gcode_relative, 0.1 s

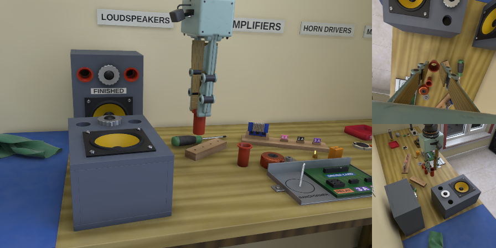R 558 -584 175, 0 -1 -100, 100 7 0, 38. Camera -162 -335 369, 91 -27 -31, -27 -96 5

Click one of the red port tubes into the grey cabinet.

G91 G1 X0.5 Y23.8 Z11.3 A0.0 B0.0 C0.0 S36.6
